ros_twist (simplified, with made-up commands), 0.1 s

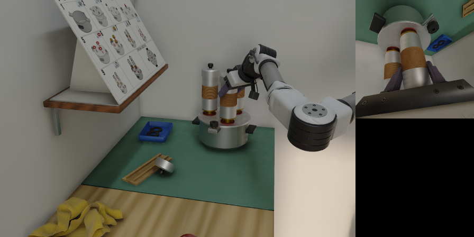R 729 -129 222, 54 -46 -70, 64 77 -1, 59. Base. Camera 466 1092 633, 33 -86 -38, -94 -35 -1

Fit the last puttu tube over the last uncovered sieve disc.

twist: {linear: {x: 0.000, y: 0.000, z: 0.000}, angular: {x: 0.00, y: 0.00, z: 0.00}}
gripper: {position: 0.049}
cmd_vel: {linear: {x: 0.000, y: 0.000}, angular: {z: 0.00}}
